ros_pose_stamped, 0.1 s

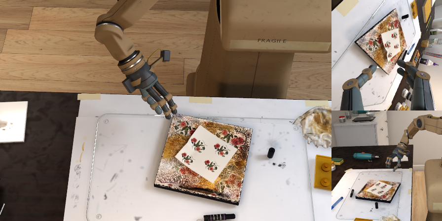R 369 -240 112, 45 53 -72, 52 50 69, 42, tips 0 -29 122, 10 28 123, -10 28 123. Camera 1052 -206 1199, -53 -2 -85, -4 100 0
pose: {position: {x: 0.3694, y: -0.2402, z: 0.1125}, orientation: {x: 0.348, y: 0.859, z: 0.356, w: 0.115}}
gripper: {position: 0.0420}
thumb: {thumb_x: 0.0000, thumb_y: -0.0288, thumb_z: 0.1222}
index: {index_x: 0.0097, index_y: 0.0276, index_z: 0.1232}
middle: {middle_x: -0.0097, middle_y: 0.0276, middle_z: 0.1232}

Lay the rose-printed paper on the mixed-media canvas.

pose: {position: {x: 0.3660, y: -0.2432, z: 0.1226}, orientation: {x: 0.348, y: 0.859, z: 0.357, w: 0.114}}
gripper: {position: 0.0484}
thumb: {thumb_x: 0.0000, thumb_y: -0.0325, thumb_z: 0.1222}
index: {index_x: 0.0097, index_y: 0.0314, index_z: 0.1232}
middle: {middle_x: -0.0097, middle_y: 0.0314, middle_z: 0.1232}
